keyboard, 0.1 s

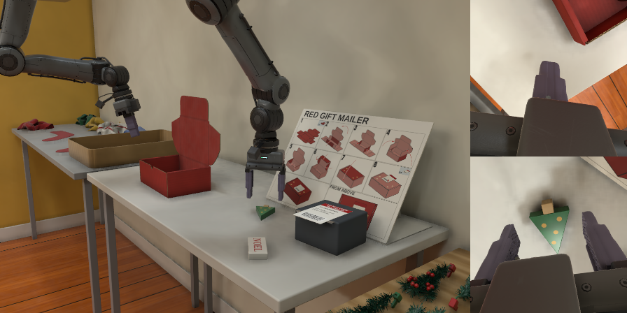R 80 340 1099, -1 100 0, 97 1 -24, 75. L -359 230 1482, 27 96 -5, -16 0 -99, 0. Base. Camera 392, 0 21 98, 100 0 0

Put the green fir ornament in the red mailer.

R> f9
